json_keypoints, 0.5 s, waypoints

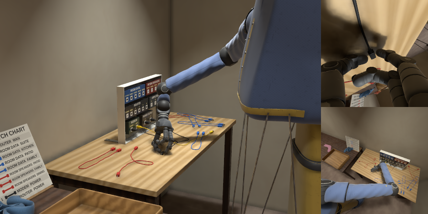R 535 -440 845, -6 64 -77, -78 45 44, 0, tips 0 -27 168, 15 13 178, -15 -25 119. Base. Camera 290 1586 1573, 12 -96 -23, -99 -13 0
{"arm": {"points": [542.1, -516.8, 937.4, 542.3, -445.0, 840.7, 526.8, -436.0, 849.5], "thumb": [0.0, -27.0, 168.0], "index": [15.2, 12.7, 177.8], "middle": [-15.2, -25.4, 118.8]}, "base": [0.0, 0.0, 0.000]}

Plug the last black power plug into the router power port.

{"arm": {"points": [542.5, -514.7, 935.7, 542.6, -442.9, 839.0, 527.1, -433.8, 847.8], "thumb": [0.0, -27.6, 168.4], "index": [15.2, 13.0, 177.5], "middle": [-15.2, -25.4, 118.6]}}
